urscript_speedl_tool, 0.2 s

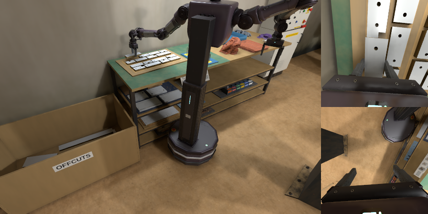R 845 542 1363, 0 100 0, -82 0 57, 110. L -277 727 1863, 0 100 0, 55 0 -84, 54. Base. Camera 1635, 0 61 79, 100 0 0

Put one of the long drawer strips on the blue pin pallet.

speedl(in_tool([-0.001, -0.002, 0.001, 0.00, 0.00, 0.00]), a=5) # right
rq_move(0) # right
speedl(in_tool([0.238, 0.026, -0.004, 0.01, -0.01, 0.04]), a=5) # left
rq_move(152) # left
set_base([0.000, 0.000, 0.00])
